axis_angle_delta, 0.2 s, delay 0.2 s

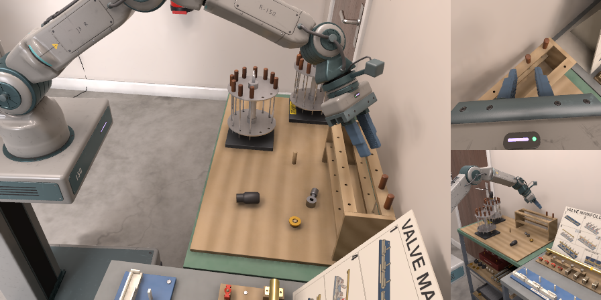R 813 -115 229, 47 -44 -77, -68 -73 0, 30. Camera 553 -733 691, -4 79 -61, 100 5 0

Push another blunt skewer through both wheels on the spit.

position: 3.0 -3.6 -3.5; rotation: -0.02 0.04 -1.00 1.6
